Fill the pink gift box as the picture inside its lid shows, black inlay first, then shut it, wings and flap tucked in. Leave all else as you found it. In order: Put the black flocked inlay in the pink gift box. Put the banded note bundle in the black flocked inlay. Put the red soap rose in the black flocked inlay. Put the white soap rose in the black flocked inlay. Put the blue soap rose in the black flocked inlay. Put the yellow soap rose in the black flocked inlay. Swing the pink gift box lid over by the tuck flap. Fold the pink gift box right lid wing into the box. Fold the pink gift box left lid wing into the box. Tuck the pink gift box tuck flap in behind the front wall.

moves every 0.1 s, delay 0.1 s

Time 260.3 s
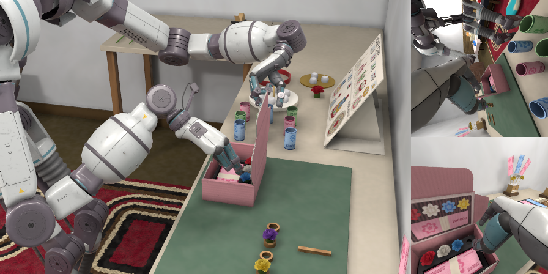C530 R515694546542590512557484420027t521525653i522592655m509555592e391702503 L553679616515558420598499518017t522468653i523416655m509446593e475667709

R490496458487489510500e496477453
R493497459486489510500e498475455
R495500460486490510500e498474458
R499501460487490509500e498474461
R502502461487490509500e499473464
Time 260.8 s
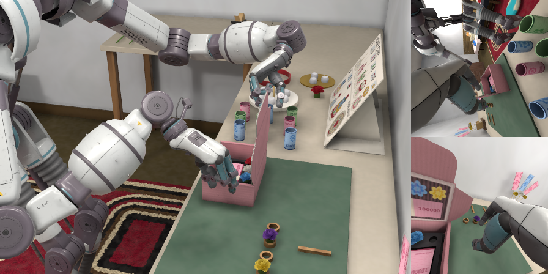C530 R511694524526597496574478436027t521525653i522592655m509555592e390691483 L553679616516558420598499518017t522468653i523416655m509446593e475667709

R504505463487489510500
R506505464487489509500
R509507465487490509500
R511508466487490509500
R515509468487489509500
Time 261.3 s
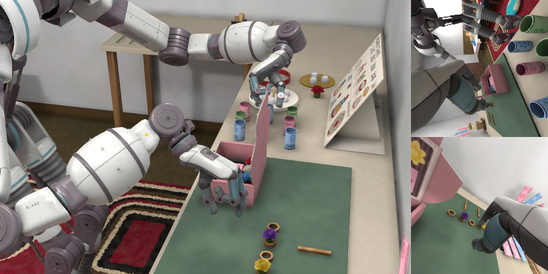C530 R514697501510596473590480460027t521525653i522592655m509555592e390675464 L553679616516558420598499518017t522468653i523416655m509446593e475667709

R518510470487489509500
R521511472487490509500e515483489
R524511475487490508500e518485492
R522509481490491507500
R517507487493494505500
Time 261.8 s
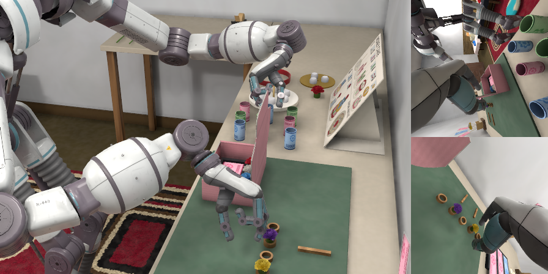C530 R523702486501588453597488481027t521525653i522592655m509555592e397668460 L553679616516558420598499518017t522468653i523416655m509446593e475666709

R510503493496497502500
hold
hold
hold
hold
